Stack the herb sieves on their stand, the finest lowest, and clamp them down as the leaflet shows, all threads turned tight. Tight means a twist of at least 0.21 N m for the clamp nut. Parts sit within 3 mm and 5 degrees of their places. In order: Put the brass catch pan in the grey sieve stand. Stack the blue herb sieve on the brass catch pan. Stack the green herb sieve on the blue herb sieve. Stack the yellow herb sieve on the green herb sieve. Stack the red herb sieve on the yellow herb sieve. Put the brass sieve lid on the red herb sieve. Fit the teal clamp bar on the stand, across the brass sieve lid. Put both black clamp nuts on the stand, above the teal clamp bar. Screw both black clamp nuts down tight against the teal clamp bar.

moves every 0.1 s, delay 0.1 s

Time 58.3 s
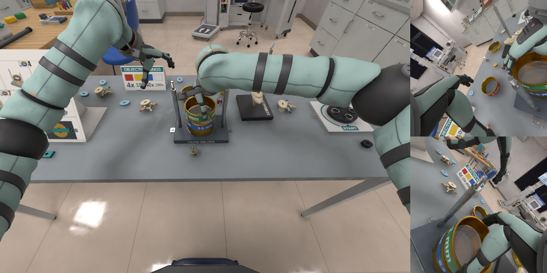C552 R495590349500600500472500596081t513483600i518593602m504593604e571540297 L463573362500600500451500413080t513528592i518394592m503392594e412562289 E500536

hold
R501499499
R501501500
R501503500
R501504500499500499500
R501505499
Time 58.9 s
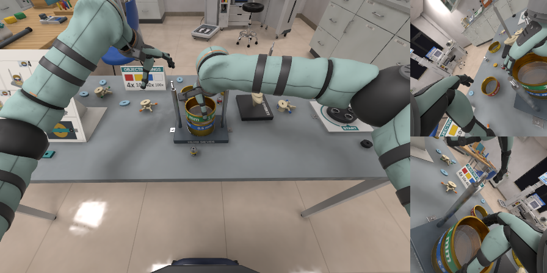C552 R496592349500600499472501596081t513483600i518593602m504593604e571541297 L463573362500600500451500413080t513528592i518394592m503392594e412562289 E500536

R500505499
R500504499
R501503498
R501502498
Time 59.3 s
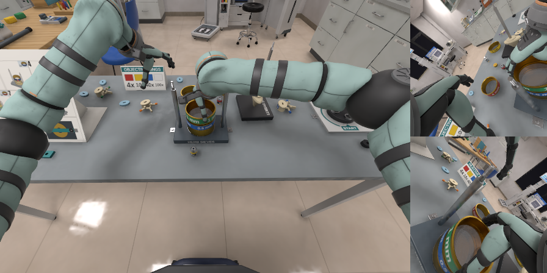C552 R496594350501600499472502596081t513483600i518593602m504593604e571542297 L463573362500600500451500413080t513528592i518394592m503392594e412562289 E500536

hold
L500498499
hold
hold
hold
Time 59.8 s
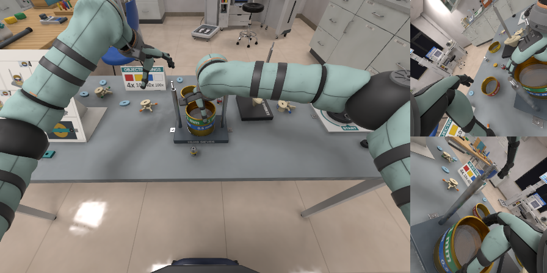C552 R496595350501600499472501596081t513483600i519595601m504594604e571543297 L463573362500600500451500413080t513528592i518394592m503392594e412562289 E500536

Rt499504501i500493502m500495501
R501499499t500499500i500500501m500500501
R501498499i500501500m500501500
R501497499t499499499i500501499m500501499
R500497499t499499499i500500499m500502498
R500496499t501497498i500502498m500503498
R501492498t503492495i499508494m500510492
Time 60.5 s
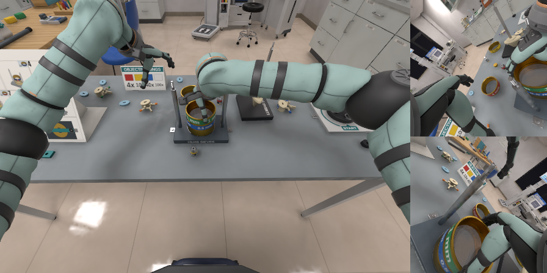C552 R496594350501600499472501596081t513480598i519596600m504596603e571542297 L463573362500600500451500413080t513528592i518394592m503392594e412561289 E500536

R501487498t500491493i499510493m500512491
R501479499
R503470499i500504497
R511462498m500501499
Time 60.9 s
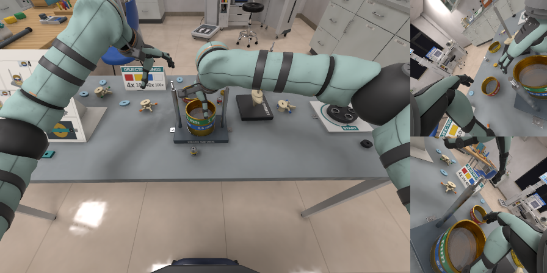C552 R496586349501600499472501596081t513471592i518606593m504608594e571538297 L463573362500600500451500413080t513528592i518394592m503392594e412561289 E500536

R522460498
R535470498
R545483498
R549493498
